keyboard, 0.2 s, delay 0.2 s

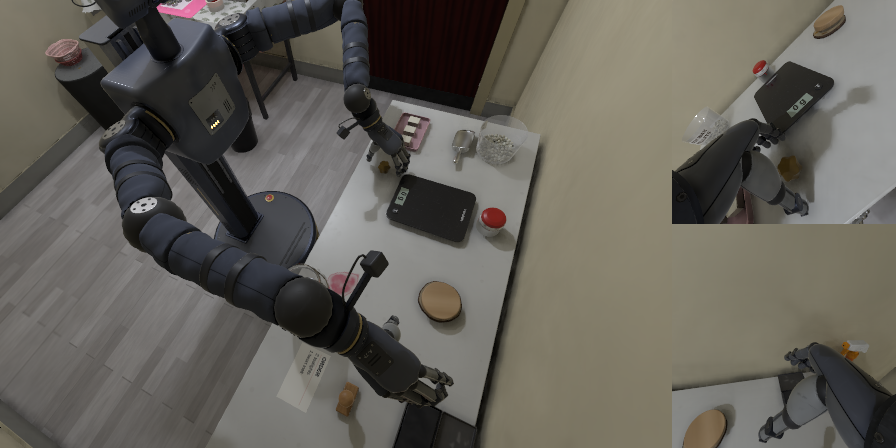R 83 549 72, 45 86 22, 57 -9 -82, 96, tips 15 -12 123, 21 105 124, 4 106 126, -13 107 122, -27 101 104. L 84 772 634, 0 100 0, -83 0 56, 92, tips 15 10 124, 21 -96 126, 4 -99 126, -12 -98 121, -27 -92 108. Camera 800, -8 87 49, 100 9 0

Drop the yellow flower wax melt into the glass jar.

L> f1 x32 thumb 0 -10 0 index 0 2 0 middle 0 3 0 ring 0 1 0
